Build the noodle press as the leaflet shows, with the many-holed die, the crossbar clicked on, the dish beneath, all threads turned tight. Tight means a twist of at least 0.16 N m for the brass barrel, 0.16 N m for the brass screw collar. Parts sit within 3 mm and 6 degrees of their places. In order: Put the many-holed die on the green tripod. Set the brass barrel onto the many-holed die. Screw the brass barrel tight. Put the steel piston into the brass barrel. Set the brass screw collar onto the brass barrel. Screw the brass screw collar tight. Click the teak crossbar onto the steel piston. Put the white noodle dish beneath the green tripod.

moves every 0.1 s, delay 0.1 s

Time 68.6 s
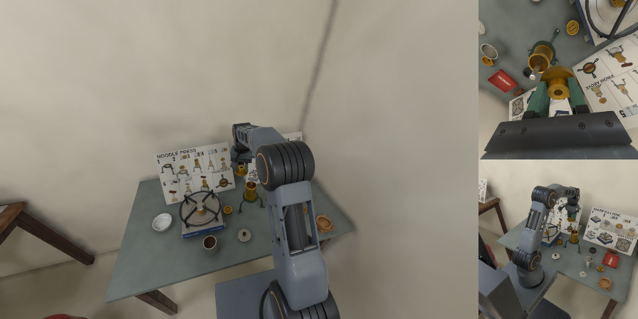C539 R506630392500600500401500512033e526556313

R528503493500497500500
R517507496500498500500
R506510498
R501510499
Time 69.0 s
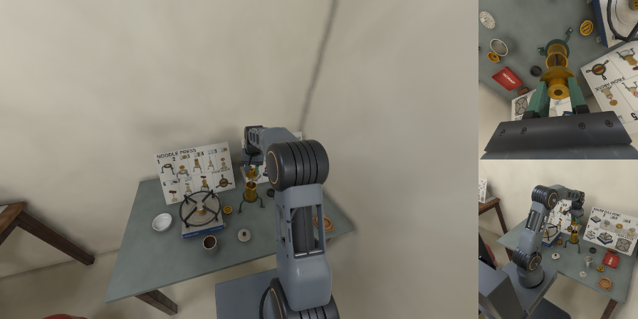C539 R517632390500600500400500507033e530553311

R500508500
R500505500
hold
hold
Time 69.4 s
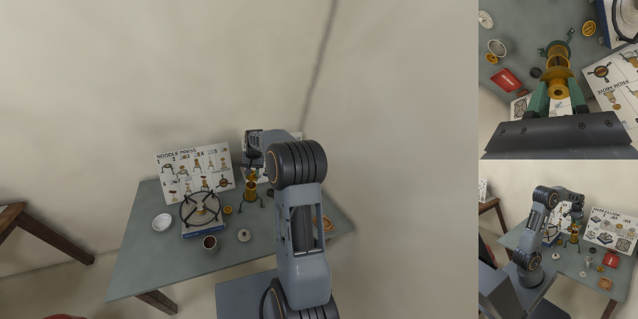C539 R517636389500600500400500507033e530554312

hold
R500508500
R500518499
R500524499
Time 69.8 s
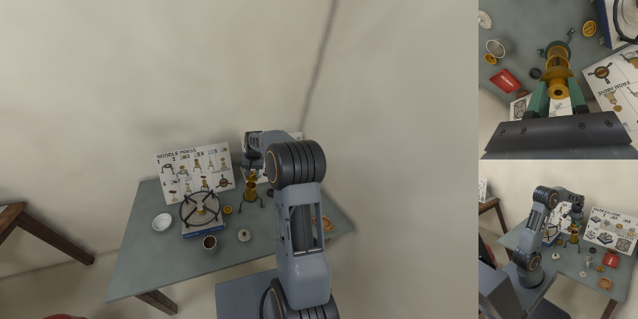C539 R517639389500600500400500507033e530555312

R500524500
R501520499
R501515500
R500512500
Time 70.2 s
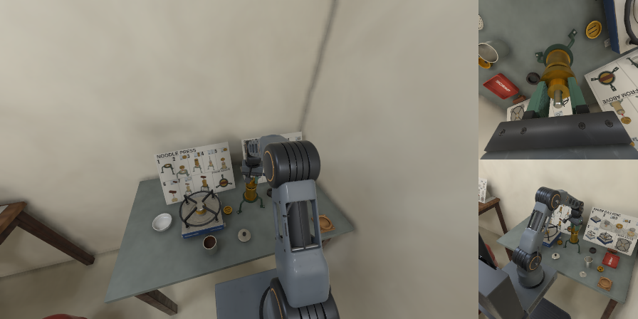C539 R517649389500600500400500507033e529557316

R500509500
R500505499
hold
R500501500500500499500
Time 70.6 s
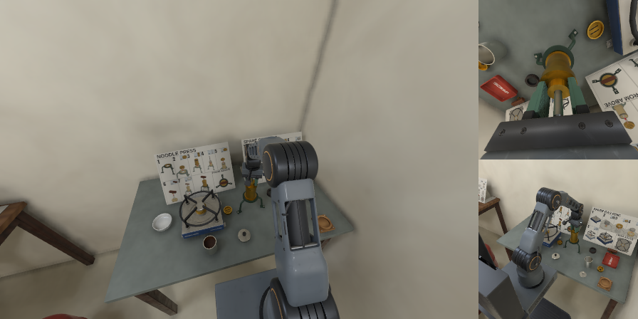C539 R517652389500600500400500507034e529558317

hold
hold
R500501501
R500502501
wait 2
R500502501500523499500
R500502501500546499500
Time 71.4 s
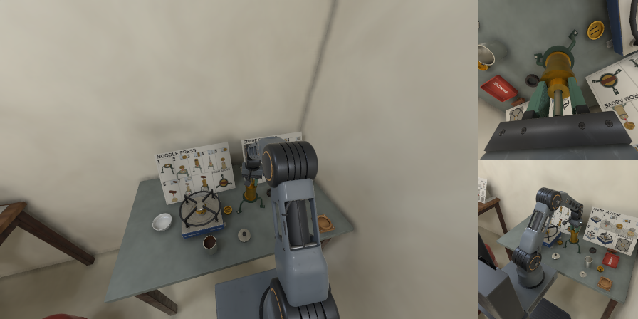C539 R517652389500600500400500507033e529558317

R500502501500553499500
R500502501500555499500
R500502501500555499500
R500502501500555499500
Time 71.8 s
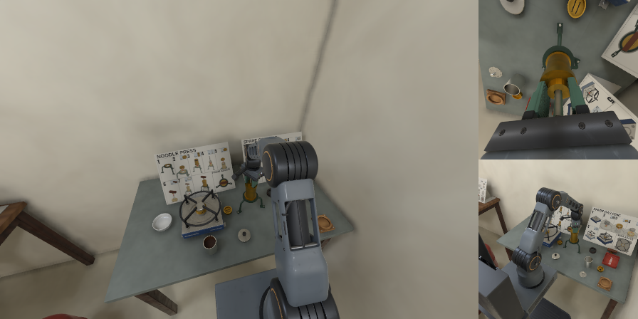C539 R517652389500600500432500574033e529558317

R500502501500555499500
R500502501499554499500
R500502500499554499500
R500501500500555499500
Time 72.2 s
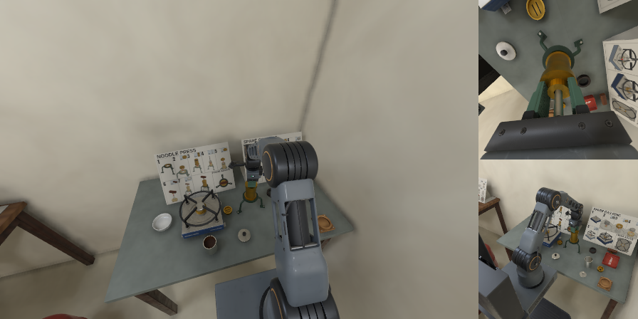C539 R517652389500600501499499600033e529558317

R500501500500555500500
R500501500500555500500
R500501500500554499500
R500501500500554499500
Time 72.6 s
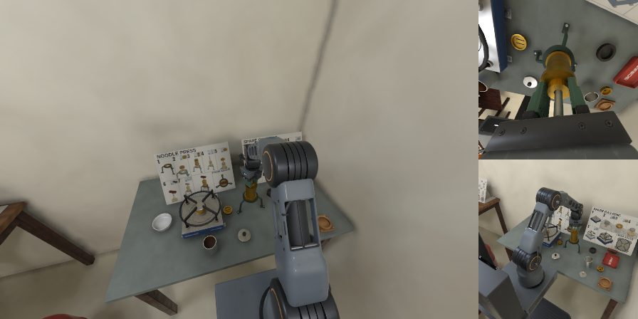C539 R517652389500600500580500560033e529558317

R500501500500554499500
R500501500500554499500
R500500500500554499500
R500500500500554499500
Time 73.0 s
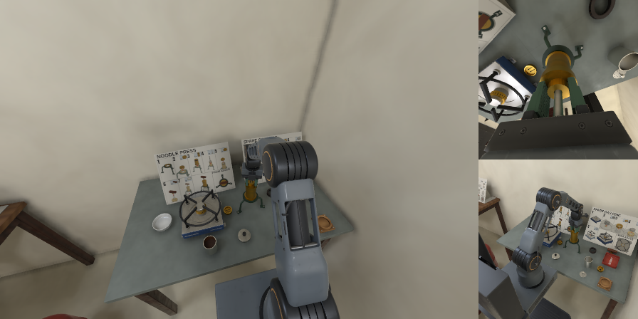C539 R517652389500600500598500481033e529558317

R500500500500554499500
R500500500500554499500
R500500500500554499500
R500500500499554499500
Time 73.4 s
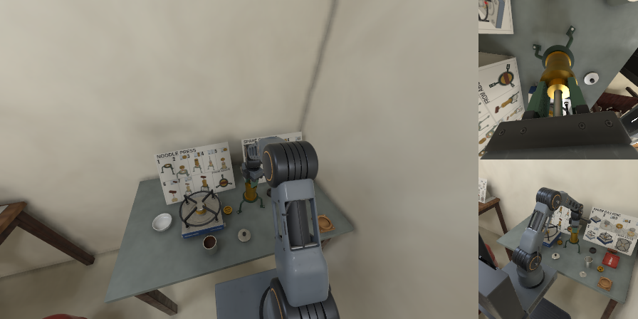C539 R517652389500600500561501421033e529558317

R500500500499554499500
R500500500500554499500
R500500500500554500500
R500500500500554500500
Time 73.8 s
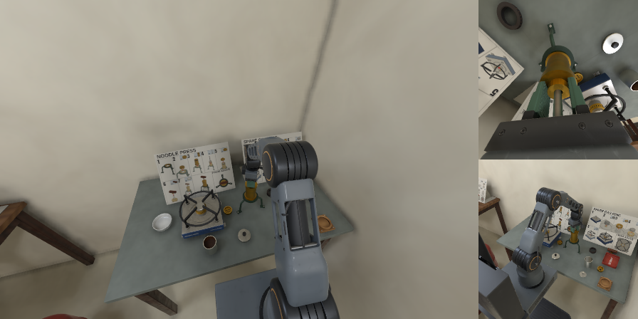C539 R517652389500600500472501404033e529558317

R500500500500554500500
R500500500500551499510
R500500500500532499509
R500500500500512500500
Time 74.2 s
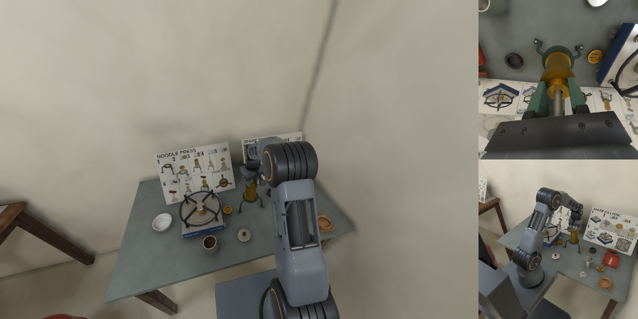C539 R517652389500600500411500454033e529558317

R500500500500502500500
R500500500500495500500
R500500500500475500500
R500500500500456500500
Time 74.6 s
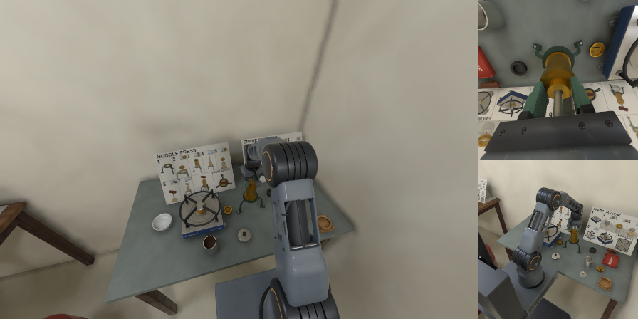C539 R517652389500600500408500461042e529558317

R500500500500447501500
R500500500500446501500
R501500500500446501500
R500500500500446500500
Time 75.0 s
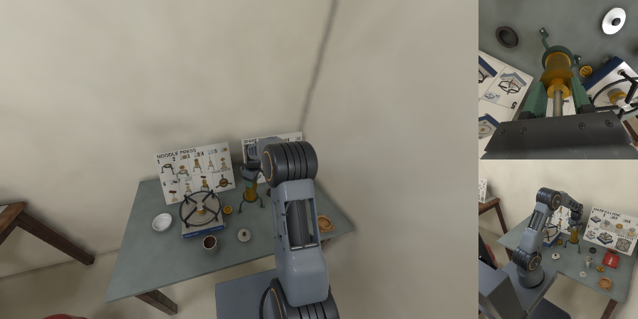C539 R517652389500600500459500409042e529558317

R500500500500446500500
R500500500500446500500
R500500500499446501500
R500500500499446501500
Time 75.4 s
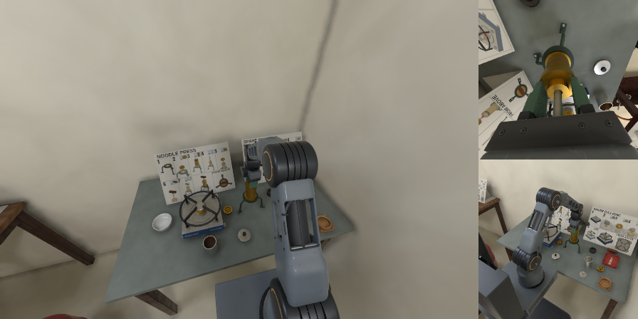C539 R517652389501600500540500408042e529558317

R500500500500446500500
R500499500500446500500
R500499500500446501500
R501500500500446501500
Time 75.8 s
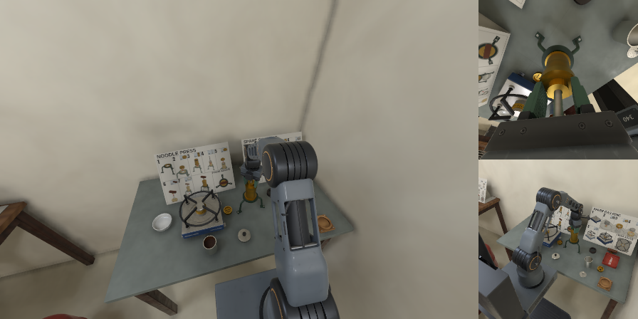C539 R517652389501600500595499468042e529558317

R501500500500446500500
R500500500500446500500
R499500500500446501500
R500500500500445501500
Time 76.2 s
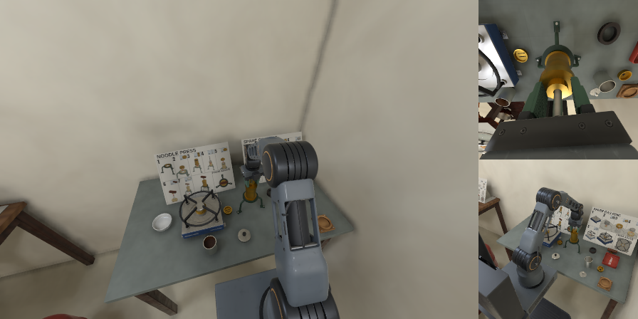C539 R518652389500600500592499539042e529558317

R500500500500446500500
R500500500500446500500
R500500500500446500500
R500500500500450500460
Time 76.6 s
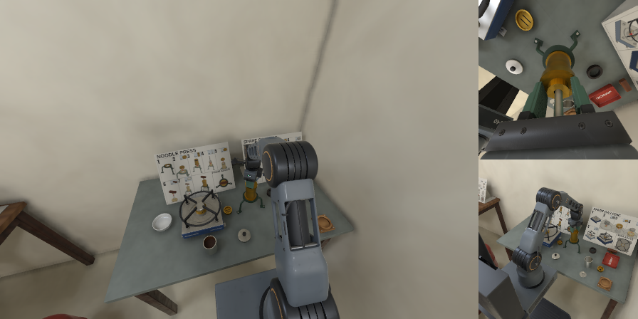C539 R517652389500600500522500597042e529558317

R500500500500468500460
R500500500500488500460
R500500500500498500463
R500500500500502500500
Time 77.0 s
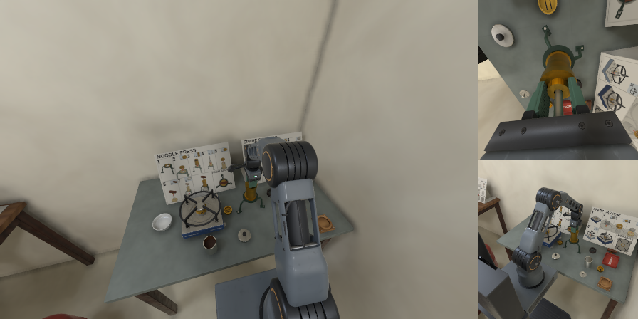C539 R517652389501600500473500596034e529558317

hold
hold
R500500500500523500500
R500500500500546500500
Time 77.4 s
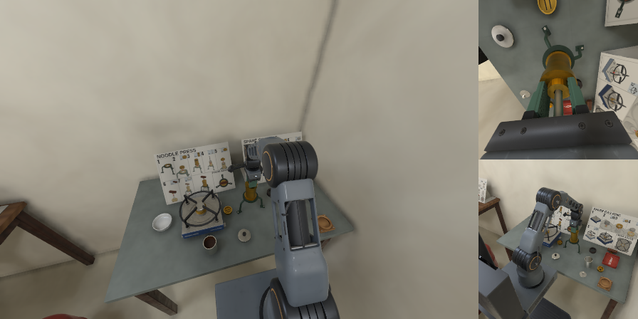C539 R517652389501600500474500597033e529558317

R500500500500554500500
R500500500500554500500
R500500500500554499500
R500500500500554499500
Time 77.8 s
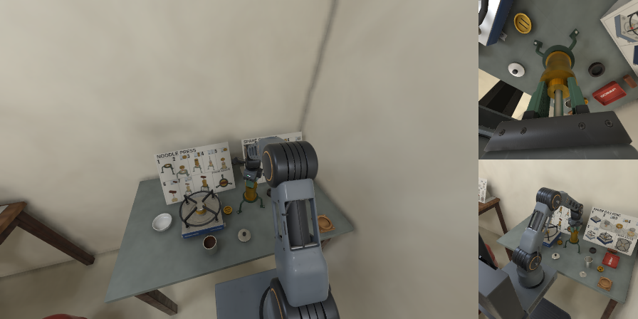C539 R517652389500600500548500588033e529558317

R500500500500554500500
R500500500500554500500
R500500500500554499500
R500500500500554499500
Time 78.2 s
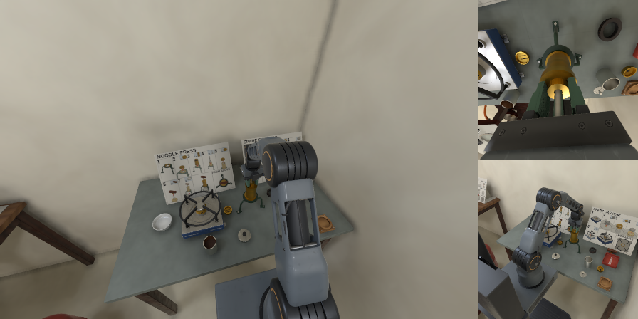C539 R517652389500600500597500523033e529558317

R500500500500554499500
R500500500500554499500
R500500500500554499500
R500500500500554499500
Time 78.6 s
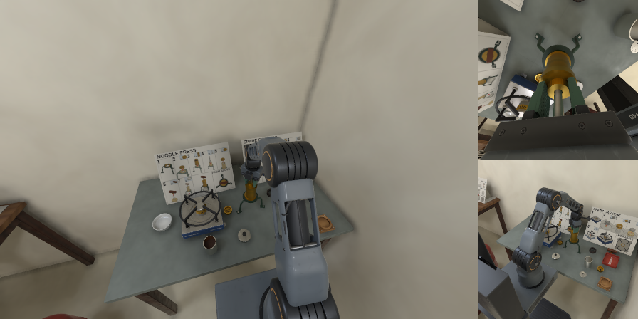C539 R517652389499600500583500444033e529558317

R500500500500554499500
R500500500500554499500
R500500500499554499500
R500500500499554499500
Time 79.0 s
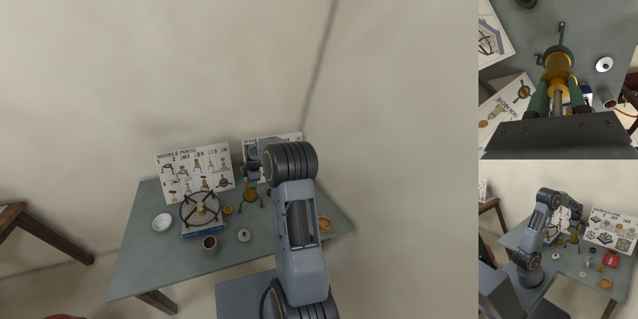C539 R517653389500600501524501403033e529558317

R500500500499555499500
R500500500500555499500
R500500500500554500500
R500500500500550500510
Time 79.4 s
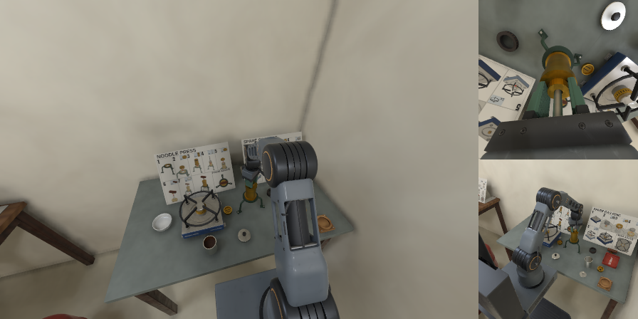C539 R517653389500600500444500417033e529558317

R500500500500532500509
R500500500500512500500
hold
R500499500500495500500
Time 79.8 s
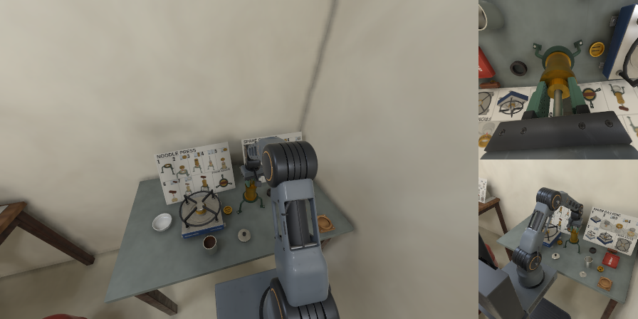C539 R517653389500600500407500464038e529558317

R500499500500475500500
R500500500500455500500
R500500500500447501500
R500500500500446501500
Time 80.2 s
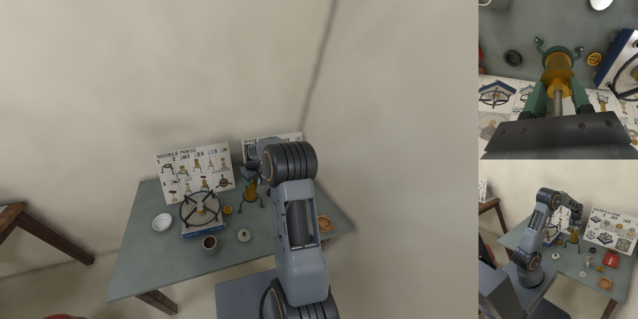C539 R517652389500600500426500433042e529558317

R501500500500446500500
R500500500500446500500
R500500500500446501500
R500500500500446501500
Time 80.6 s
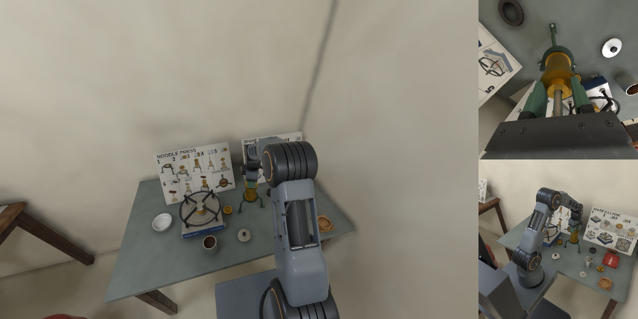C539 R517652389500600500500500400042e529558317

R500500500500446500500
R500500500500446500500
R500500500499446500500
R501499500499446500500
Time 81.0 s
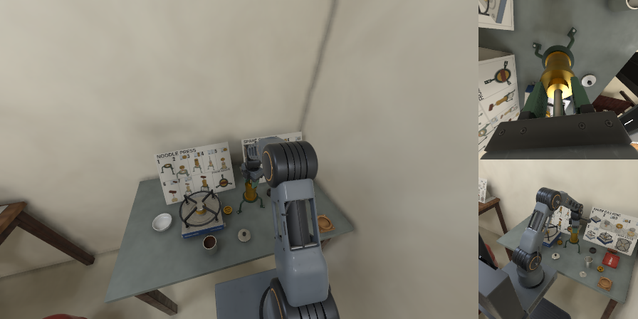C539 R517652389500600500574500433042e529558317

R500499500500446501500
R500500500500446501500
R500500500500446500500
R500500500500446500500
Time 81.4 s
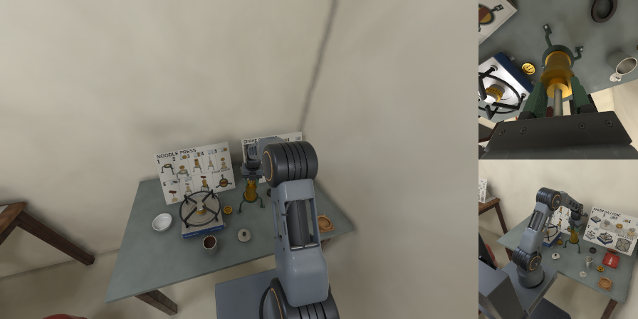C539 R517652389500600500600500509042e529558317

R500500500500446501500
R500500500500446501500
R500500500500446500500
R500500500500445500500
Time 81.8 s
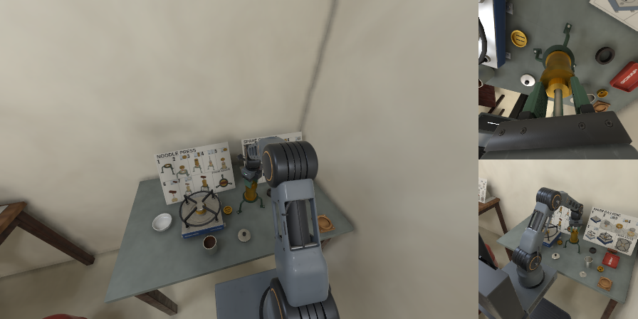C539 R517652389500600500568500573042e529558317

R500499500500445501500
R500500500500450501460
R500500500500468500460
R500500500500488500460
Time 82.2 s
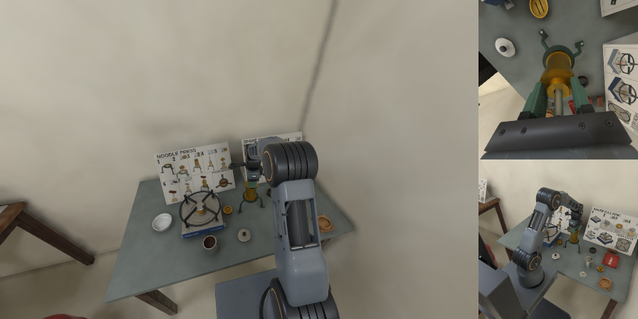C539 R517652389500600500483500599042e529558317

hold
R501500500500501500461
hold
R500500500500501500500
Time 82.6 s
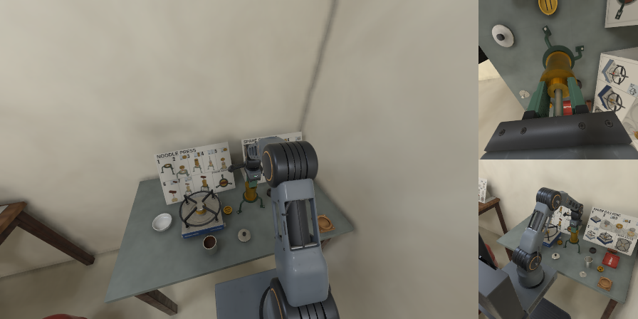C539 R517652389500600500473500596033e529558317

hold
hold
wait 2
R500500500500523499500
R500500500500547499500
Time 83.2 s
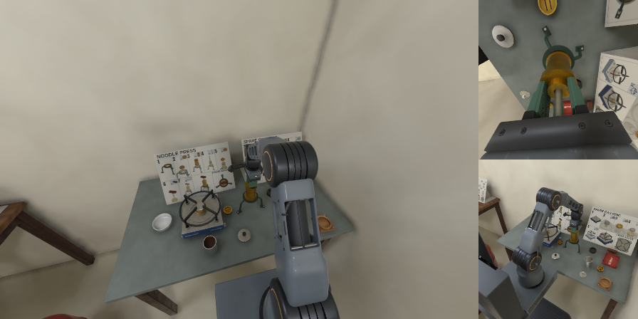C539 R517652389500600500479500598032e529558317

R500500500500554499500
R500500500500554499500
R500500500500554500500
R500500500500554500500
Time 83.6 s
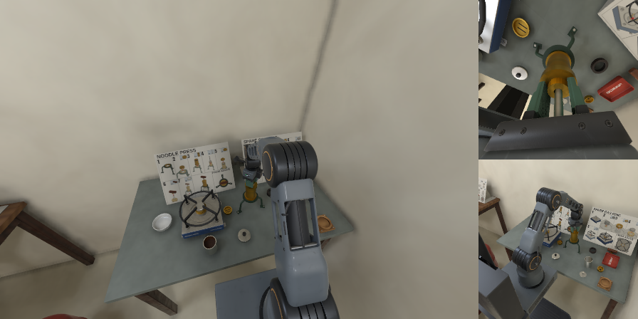C539 R517652389500600500557500582032e529558317

R500500500500554499500
R500500500500554499500
R500500500500554499500
R500500500500554499500
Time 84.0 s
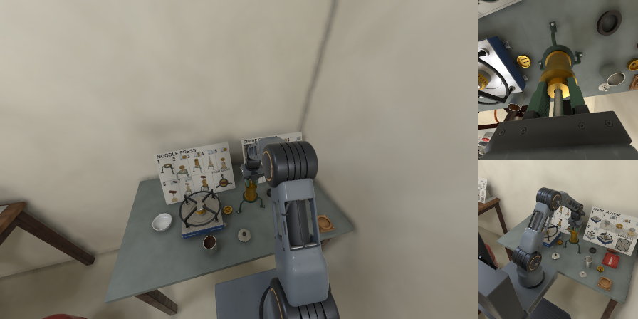C539 R517652389500600500599500513032e529558317

R500500500500554499500
R500500500500554499500
R500500500500554499500
R500500500500554499500
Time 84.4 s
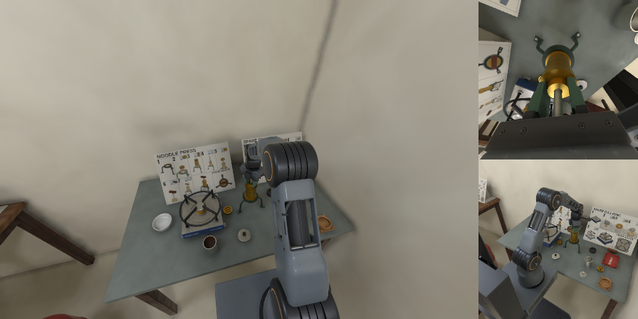C539 R517652389499600500576501435032e529558317

R500500500499554499500
R500500500499554499500
R500500500499554499500
R500500500499554499500
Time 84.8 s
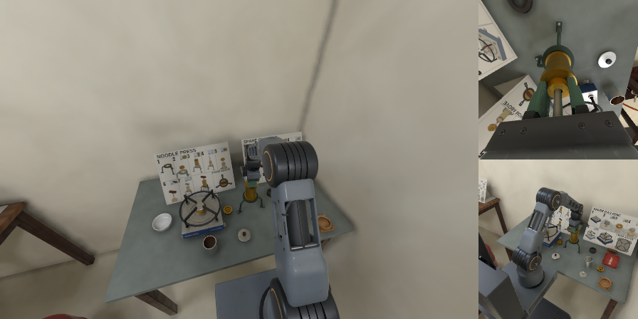C539 R517652389500600501503501400032e529558317

R500500500499554499500
R500500500500555499500
R500500500500554500500
R500500500500550500510
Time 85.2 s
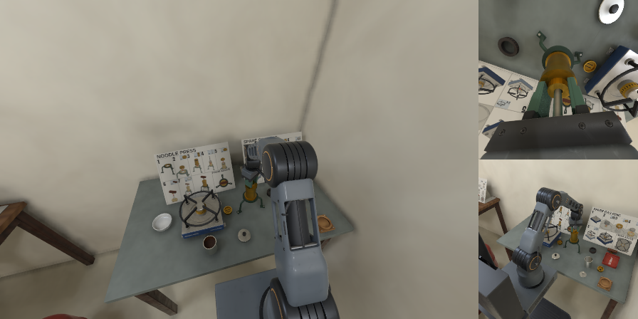C539 R517652389500600500428500431032e529558317

R500500500500532499500
R500500500500513500500
R500500500500502500500
R500500500500494500500
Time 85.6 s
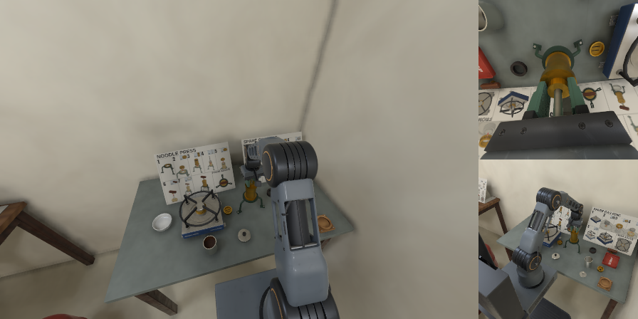C539 R517653389500600500407500464034e529558317

R500500500500475500500
R501500500500456500500
R500500500500447501500
R500500500500446501500
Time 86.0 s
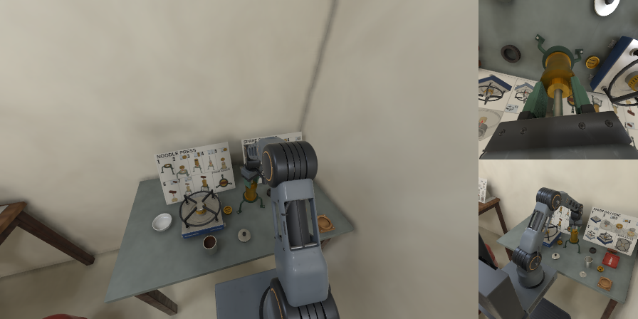C539 R517653389500600500433500426042e529558317

R500499500500446500500
R500499500500446500500
R500500500500446501500
R500500500500446501500
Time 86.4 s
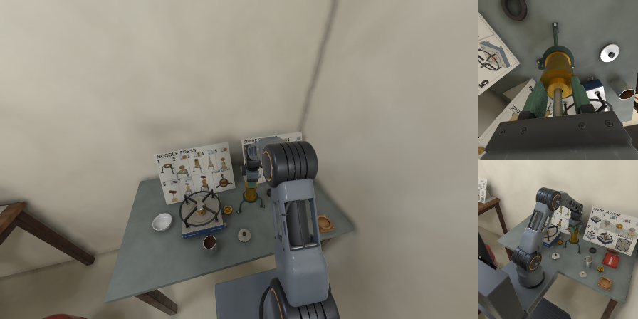C539 R517652389500600500500500400042e529558317

R500500500500446500500
R500500500500446500500
R500500500499446500500
R501500500499446500500
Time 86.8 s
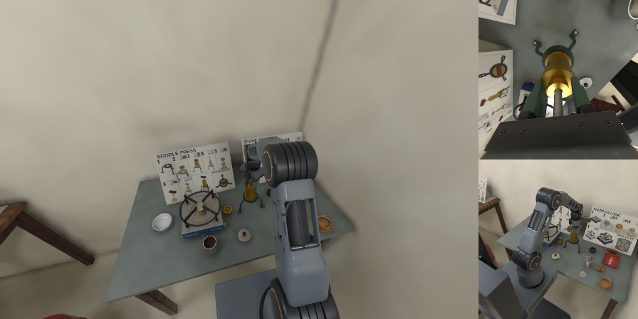C539 R517652389500600500580500440042e529558317

R500500500500446501500
R500500500500446501500
R500499500500446500500
R500500500500446500500
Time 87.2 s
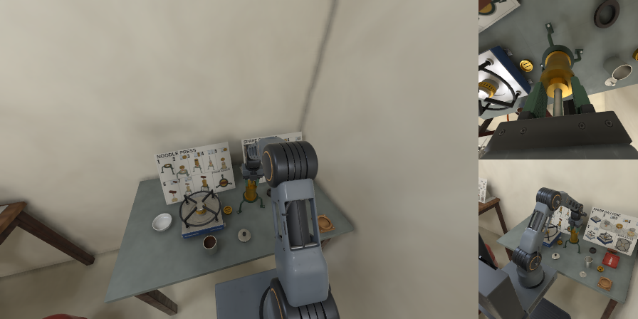C539 R517652389500600500598500519042e529558317

R500500500500446501500
R500500500500446501500
R500500500500446500500
R500500500500446500500
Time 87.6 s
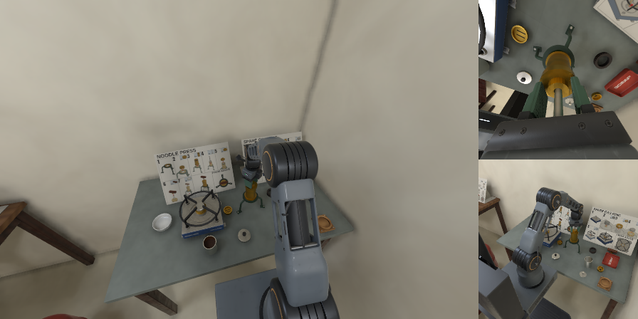C539 R517652389500600500552500586042e529558317

R500500500500446500500
R501499500500449500460
R500499500500467500460
R500500500500488500460
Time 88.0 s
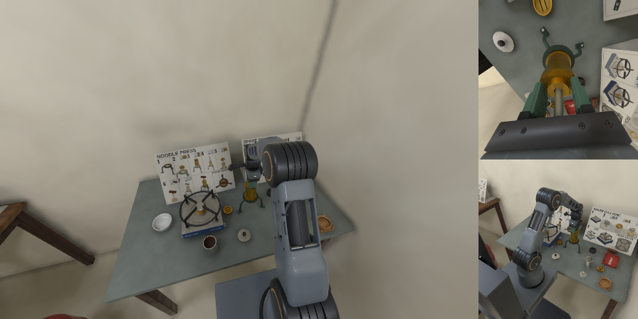C539 R517652389501600500478500597042e529558317

R500500500500499500461
R500500500500506500500
R500500500500525500500
R500500500500544500500
